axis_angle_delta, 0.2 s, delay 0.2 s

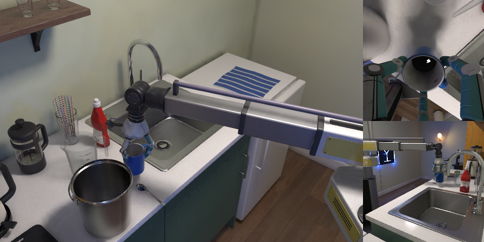R 403 800 125, -3 12 -99, 82 -57 -9, 72, tips 0 -43 146, 37 22 146, -39 23 146. Camera -567 734 973, 80 -9 -59, -9 -100 3

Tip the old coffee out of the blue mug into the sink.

position: 0.6 -0.3 0.1; rotation: 0.04 -0.05 1.00 0.3; gripper: 5.7; thumb: 0.0 2.4 -0.6; index: -2.7 -1.8 -1.0; middle: 2.8 -1.7 -0.9
